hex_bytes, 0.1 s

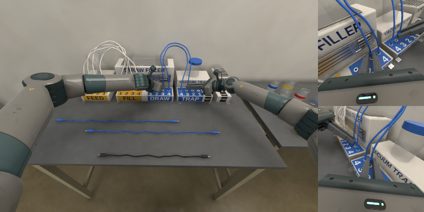R 195 484 696, -71 42 57, 63 0 78, 12. L 21 483 696, 44 58 69, 84 0 -54, 12. Base. Camera 570, 0 69 73, 100 0 0

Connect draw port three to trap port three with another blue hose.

7CC80581D7FE7E87F5FFF7D27F881F800800800FFF800800800
